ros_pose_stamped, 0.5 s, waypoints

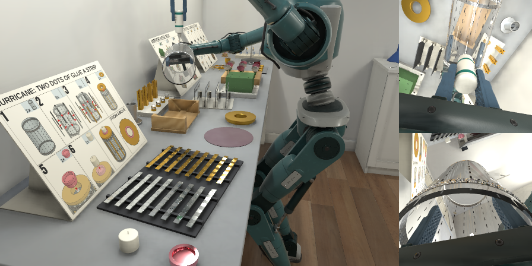R 466 58 217, -26 97 -1, -96 -26 8, 82. L 469 42 376, -1 1 -100, 97 26 0, 29. Base. Camera 104 1245 459, 21 -89 -40, -97 -23 0
right_pose: {position: {x: 0.4659, y: 0.0578, z: 0.2175}, orientation: {x: -0.546, y: 0.456, z: 0.575, w: 0.404}}
right_gripper: {position: 0.0822}
left_pose: {position: {x: 0.4686, y: 0.0422, z: 0.3764}, orientation: {x: -0.608, y: -0.794, z: -0.004, w: 0.007}}
left_gripper: {position: 0.0292}
base: {forward: 0.0000, left: 0.0000, turn_left: 0.000}

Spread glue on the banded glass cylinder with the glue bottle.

right_pose: {position: {x: 0.4657, y: 0.0587, z: 0.2192}, orientation: {x: -0.544, y: 0.453, z: 0.578, w: 0.407}}
right_gripper: {position: 0.1100}
left_pose: {position: {x: 0.4683, y: 0.0434, z: 0.3664}, orientation: {x: -0.604, y: -0.797, z: -0.004, w: 0.001}}
left_gripper: {position: 0.0254}
